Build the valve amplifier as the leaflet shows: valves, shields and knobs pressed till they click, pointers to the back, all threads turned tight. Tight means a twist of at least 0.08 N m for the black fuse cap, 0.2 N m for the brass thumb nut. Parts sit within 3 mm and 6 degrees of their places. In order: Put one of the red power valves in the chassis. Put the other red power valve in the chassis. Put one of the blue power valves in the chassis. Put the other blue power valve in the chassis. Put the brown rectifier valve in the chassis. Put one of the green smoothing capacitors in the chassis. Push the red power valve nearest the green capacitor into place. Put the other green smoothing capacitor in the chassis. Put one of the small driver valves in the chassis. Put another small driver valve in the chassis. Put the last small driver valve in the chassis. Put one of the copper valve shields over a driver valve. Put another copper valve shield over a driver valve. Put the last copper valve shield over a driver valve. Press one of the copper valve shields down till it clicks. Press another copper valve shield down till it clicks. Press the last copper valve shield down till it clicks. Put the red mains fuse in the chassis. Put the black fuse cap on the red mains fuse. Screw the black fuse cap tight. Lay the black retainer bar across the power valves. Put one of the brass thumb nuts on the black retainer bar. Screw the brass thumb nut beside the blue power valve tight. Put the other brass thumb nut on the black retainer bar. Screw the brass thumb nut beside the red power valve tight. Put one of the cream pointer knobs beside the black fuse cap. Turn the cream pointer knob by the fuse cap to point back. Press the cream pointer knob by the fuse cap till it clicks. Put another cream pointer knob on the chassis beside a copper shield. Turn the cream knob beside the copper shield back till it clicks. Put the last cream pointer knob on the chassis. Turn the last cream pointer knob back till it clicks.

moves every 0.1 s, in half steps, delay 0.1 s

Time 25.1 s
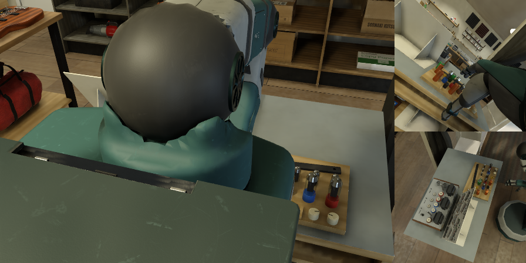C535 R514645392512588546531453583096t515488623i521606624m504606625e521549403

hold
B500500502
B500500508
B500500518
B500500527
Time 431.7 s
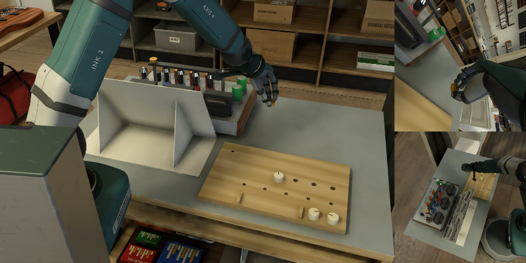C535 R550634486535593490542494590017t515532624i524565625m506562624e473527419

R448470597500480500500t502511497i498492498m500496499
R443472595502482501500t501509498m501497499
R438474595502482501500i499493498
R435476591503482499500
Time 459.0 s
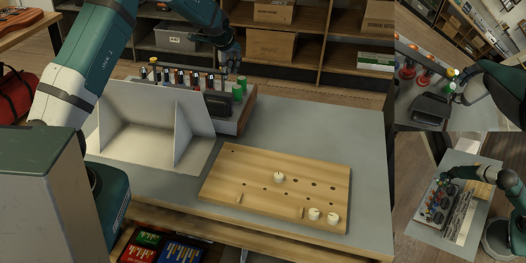C535 R526636528500600500556500583027t515525624i524567625m506569625e470539439

hold
R497500501
hold
R495500502
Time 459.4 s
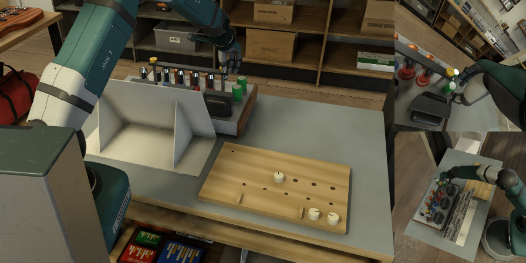C535 R526636528500600500556500583028t515525624i524568625m506569625e470539439

R494500504
hold
R497500501
hold
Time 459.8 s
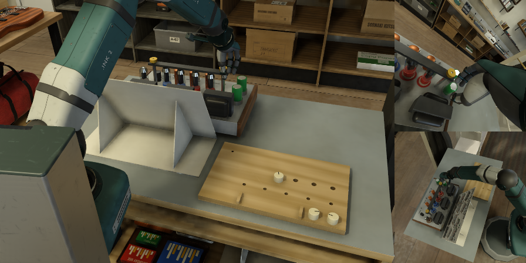C535 R525636528500600500556500583028t515525624i524568625m506569625e470539439

hold
R500486500t500496500i500504500m500504500
R502476496
R509480476500502500500
R517492450501506498500
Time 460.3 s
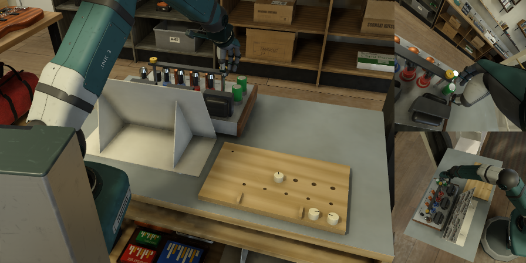C535 R525633528500600500556500583035t515522624i524572625m506572625e469538438

R527504424503512499500
R535512406503516499500
R539518397501516498500
R538520394501516498500
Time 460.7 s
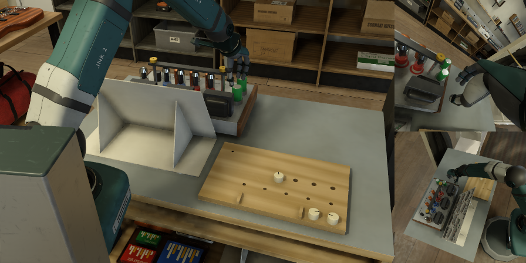C535 R531634511501600502563498577036t515522624i524572625m506573625e469532431

R538522394501518498500
R540522395501520498500
R540524395500520500500
R541524393501520498500
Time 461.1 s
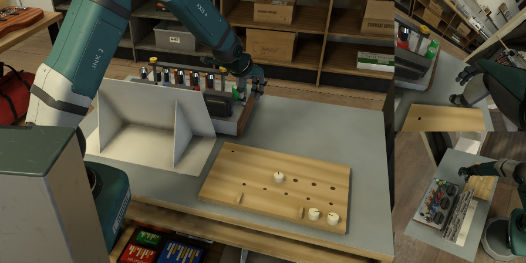C535 R539639489503600503573496568036t515522624i524572625m506573625e471528422

R540526395501520498500
R540526395501520498500
R540530395501522498500
R537534396501522498500
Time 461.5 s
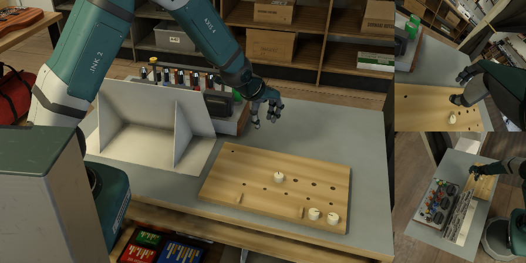C535 R547644468505600503583494556036t515522624i524572625m506573625e474527415

R535540406499518497500
R529544423499516497500
R517546453
R507540479500504500500
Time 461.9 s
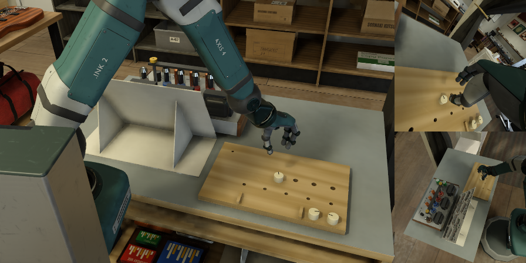C535 R553653450506600503589493544036t515522624i524572625m506573625e481529411

R503524493
R502510496
hold
hold
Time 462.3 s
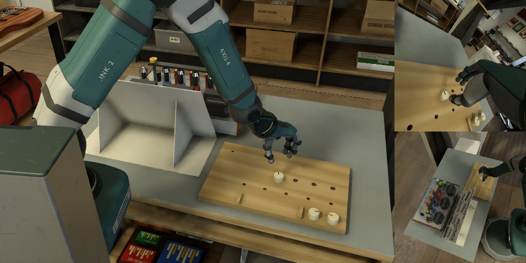C535 R553658449506600503590493543036t515522624i524572625m506573625e485532411

hold
R500500500
hold
R503500499
hold
R503500499500500500500
hold
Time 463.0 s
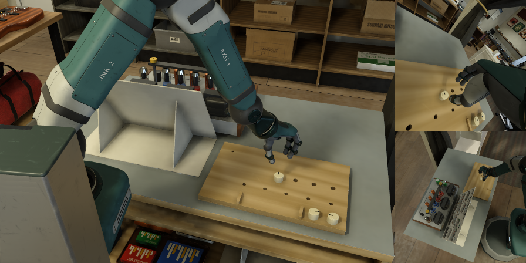C535 R554658449506600503590493543036t515522624i524572625m506573625e485532411

hold
R500514500
R500532500
R502556501
R503572499
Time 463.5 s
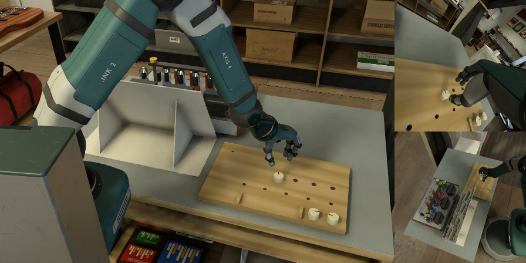C535 R554660449506600503590493543036t515522624i524572625m506573625e487534412

R501566498
R500548500
R500524500
R498510499
